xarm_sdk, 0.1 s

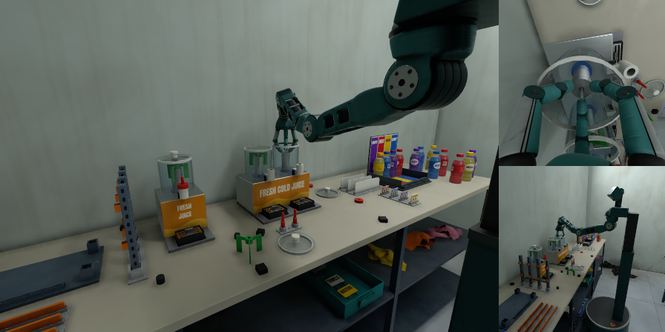R 693 -126 258, 0 0 -100, -78 63 0, 30, tips 0 -24 153, 20 11 153, -20 12 153. Base. Camera -184 528 452, 86 -45 -24, -47 -88 -4
arm.set_servo_cartesian([692.6, -126.0, 258.3, -180.0, -0.2, -128.7])
arm.set_gripper_position(174)
arm.move_thumb(0.0, -23.9, 152.5)
arm.move_index(19.8, 11.4, 152.6)
arm.move_middle(-20.3, 11.7, 152.8)
base.move(0.0, 0.0, 0.0)

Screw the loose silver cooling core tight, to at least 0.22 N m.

arm.set_servo_cartesian([693.0, -126.9, 251.6, -180.0, -0.2, -118.5])
arm.set_gripper_position(170)
arm.move_thumb(0.0, -23.4, 153.0)
arm.move_index(19.8, 11.0, 151.9)
arm.move_middle(-20.5, 11.2, 152.9)
